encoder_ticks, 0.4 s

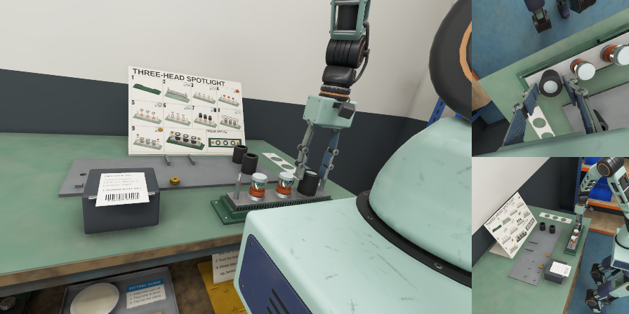R joints -13 31 -48 127 38 37 127, 360 -181 95, 0 0 -100, 17 99 0, 57. Torso joints 363. Base. Camera -36 254 291, 83 -45 -33, -42 -90 15
1905,2397,1505,3494,2480,2473,3494,57,363,0,0,2048

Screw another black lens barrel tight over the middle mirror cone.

1872,2359,1482,3460,2407,2523,3474,57,363,0,0,2048
